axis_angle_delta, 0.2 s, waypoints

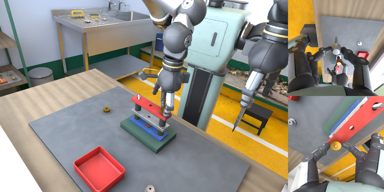R 532 76 165, 0 0 -100, -74 -67 0, 31, tips 0 -25 145, 23 92 138, 0 24 147, -23 96 135. L 515 290 295, 0 -1 -100, 99 -10 1, 20, tips 0 21 145, 23 -78 145, 0 -17 146, -23 -78 145. Base. Camera 997 300 532, -70 -47 -54, -60 80 8

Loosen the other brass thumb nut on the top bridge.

right position: -0.1 0.1 0.0; rotation: -0.02 -0.01 -1.00 28.5; gripper: 3.1; thumb: 0.0 0.0 0.0; index: 0.0 0.9 -0.7; middle: 0.0 0.0 0.0; ring: 0.0 0.6 -0.5
left position: 0.0 0.0 0.1; rotation: 0.98 -0.17 0.10 0.1; gripper: 0.5; thumb: 0.0 -1.2 -0.4; index: 0.0 -0.1 0.0; middle: 0.0 1.9 -0.8; ring: 0.0 -0.1 0.0
base: 0.0 0.0 0.0
